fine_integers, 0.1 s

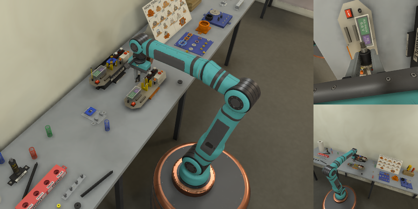R 447 -203 987, 1 1 -100, 94 -34 1, 24. Camera 201 1031 2125, 8 -68 -73, -98 -17 6
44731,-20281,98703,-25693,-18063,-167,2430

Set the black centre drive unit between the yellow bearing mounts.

41799,-24179,98191,-25745,-17934,35,1644
